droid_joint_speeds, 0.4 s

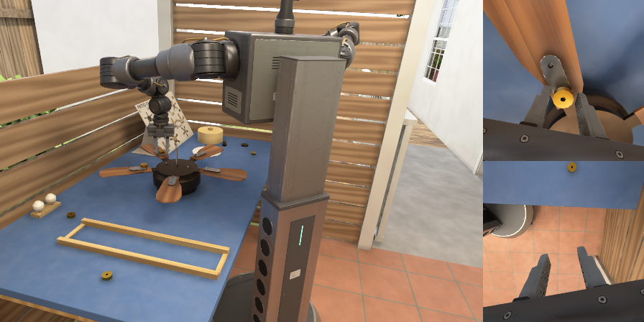R joints 114 52 -120 125 -73 6 97, 426 -350 1067, 0 0 -100, 90 -45 0, 40. L joints 76 42 -100 100 -72 -14 124, 477 304 887, 0 0 -100, -38 -92 0, 36. Torso joints 840. Base. Camera -896 661 1436, 80 -45 -39, -47 -88 6

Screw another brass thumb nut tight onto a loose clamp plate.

[0.00, 0.00, 0.00, 0.00, 0.00, 0.00, 0.00, 0.64, 0.01, -0.01, -0.02, 0.01, 0.01, 0.00, 0.09, 0.86, -0.001, 0.000, 0.000, 0.000]
